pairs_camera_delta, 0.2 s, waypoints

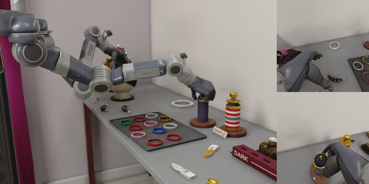R 288 26 1311, 16 67 72, 97 3 -25, 37, tips 17 10 125, 15 81 125, 6 44 68, -10 41 61, -21 40 55. L -87 -122 1560, 25 97 -4, -75 17 -64, 96, tips 15 12 123, 21 -106 124, 4 -106 125, -13 -107 122, -28 -104 102. Base. Camera 1209, -3 -97 -22

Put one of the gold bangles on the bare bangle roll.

R: position x=+0 y=+28 z=+6 rotation rx=+0.0 ry=+0.1 rz=+0.0 grip=-15 thumb thumb_x=+1 thumb_y=+5 thumb_z=+0 index index_x=+0 index_y=-3 index_z=+1 middle middle_x=+0 middle_y=+0 middle_z=+0 ring ring_x=+0 ring_y=+0 ring_z=+0 little little_x=+0 little_y=+0 little_z=+0 | L: position x=+0 y=+0 z=+0 | base forward=+0 left=+0 turn_left=+0.0
